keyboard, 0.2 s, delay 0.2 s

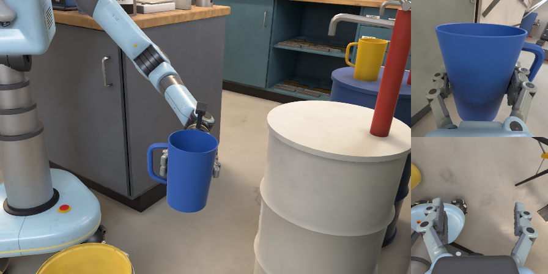R -948 429 667, 0 100 0, -98 0 -18, 104. L -22 404 706, -7 3 -100, -99 -8 7, 92. Camera 1106, 1 42 91, 100 -3 0

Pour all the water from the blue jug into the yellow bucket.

L> a36 f30 w16 i1 e3 j2 x10
